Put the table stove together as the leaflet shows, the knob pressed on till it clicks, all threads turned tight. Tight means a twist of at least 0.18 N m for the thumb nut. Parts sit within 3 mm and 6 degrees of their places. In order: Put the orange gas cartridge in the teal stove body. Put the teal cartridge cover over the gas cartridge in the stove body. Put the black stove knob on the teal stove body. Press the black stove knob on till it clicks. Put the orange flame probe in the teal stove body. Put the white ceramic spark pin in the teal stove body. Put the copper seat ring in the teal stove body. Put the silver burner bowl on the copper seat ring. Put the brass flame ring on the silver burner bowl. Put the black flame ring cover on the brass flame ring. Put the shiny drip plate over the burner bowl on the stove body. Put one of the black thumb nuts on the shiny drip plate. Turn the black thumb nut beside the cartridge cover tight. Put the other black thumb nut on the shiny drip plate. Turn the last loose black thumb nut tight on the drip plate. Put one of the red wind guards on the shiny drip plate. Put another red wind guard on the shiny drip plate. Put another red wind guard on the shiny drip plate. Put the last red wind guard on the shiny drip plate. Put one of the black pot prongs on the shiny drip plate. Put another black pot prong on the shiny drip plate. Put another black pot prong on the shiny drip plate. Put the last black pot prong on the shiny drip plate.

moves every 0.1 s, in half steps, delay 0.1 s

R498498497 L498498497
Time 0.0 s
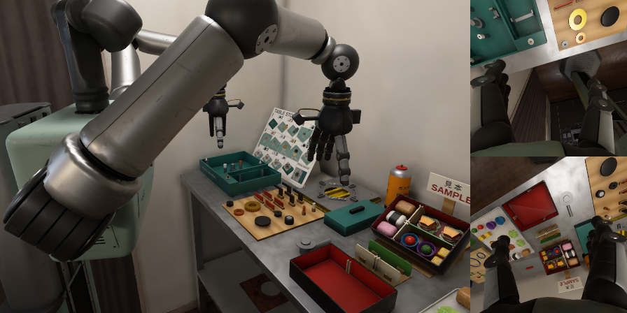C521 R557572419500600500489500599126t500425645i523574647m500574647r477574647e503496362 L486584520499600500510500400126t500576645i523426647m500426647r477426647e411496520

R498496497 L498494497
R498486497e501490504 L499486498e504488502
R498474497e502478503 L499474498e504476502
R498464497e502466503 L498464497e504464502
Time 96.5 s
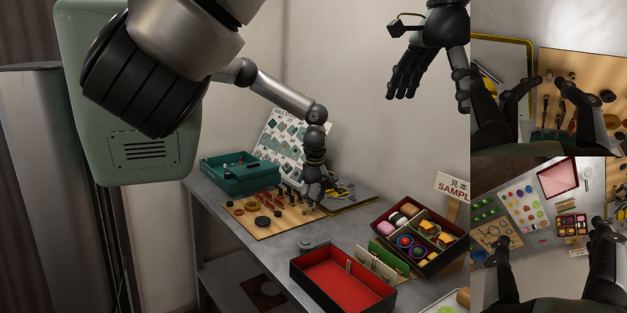C521 R589527390500600500481500598126t500425645i523574647m500574647r477574647e537447331 L569637490507600502413507452018t500519645i523398629m500483647r477397629e508526516

L498502497
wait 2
Lt500499500m500502500
Lt500495500m500505500
hold
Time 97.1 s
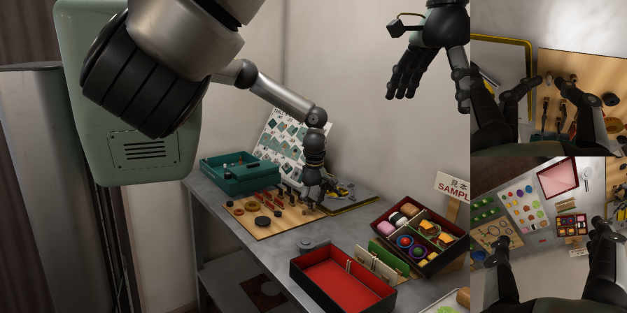C521 R589527389500600500481500598126t500425645i523574647m500574647r477574647e537447331 L569638490507600502413507452017t500518645i523398629m500483647r477397629e508527516

Lm500505500
Lt500495500m500505500
Lm500505500
Lt500499500m500501500
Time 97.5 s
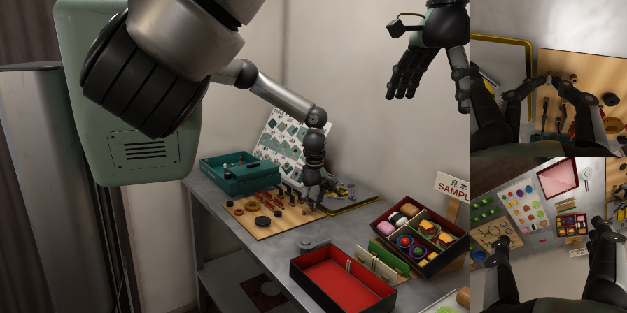C521 R589527389500600500481500598126t500425645i523574647m500574647r477574647e537447331 L569638490507600502413507452007t500513645i523398629m500488647r477397629e508527516

Lt500496498i500502501m500508496r500502502
Lt500491496i500506505m500515493r500506505
Lt500488494i500506505m500519490
Li500506505m500518491r500506505
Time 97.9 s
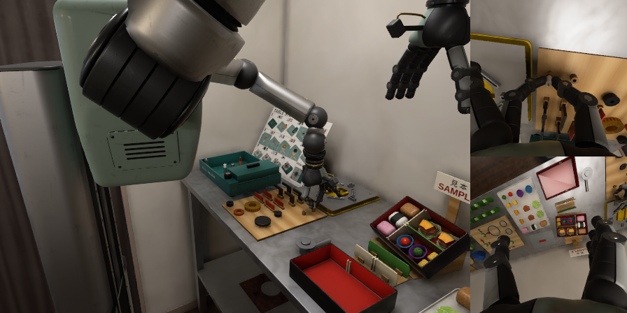C521 R589527389500600500481500598126t500425645i523574647m500574647r477574647e537447331 L569638490507600502413507452005t500513645i523401632m500490646r477401632e508527516

Lt500488495i500506505r500506505
Li500507505m500518491r500506505
Li500507504r500507505
Li500507504
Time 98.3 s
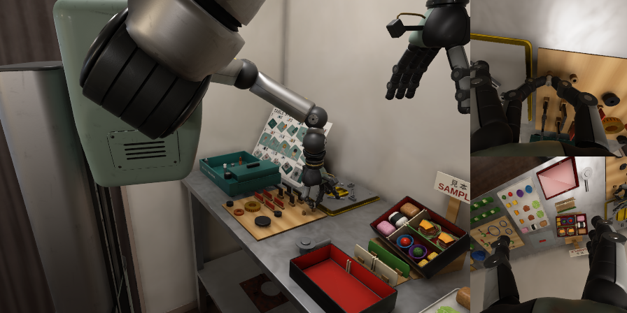C521 R589527389500600500481500598126t500425645i523574647m500574647r477574647e537447331 L569638490507600502413507452004t500512644i523408638m500490646r477407637e508527516

L498494497i500507504
L497472499i500507504r500502501
L493448504i500507504r500502501
L480436517i500506503r500503502e481462522
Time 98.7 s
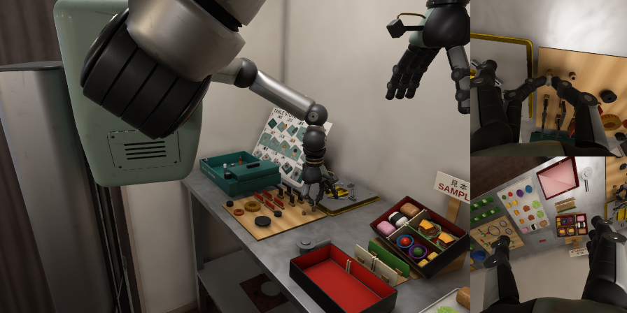C521 R589527390500600500481500598126t500425645i523574647m500574647r477574647e537447331 L569635490507600503413507452004t500512644i523417643m500490646r477412640e507526517

L462436537498498501500r500504502
L441444559
L422452579
L414462588i500501500m500518492r500502501
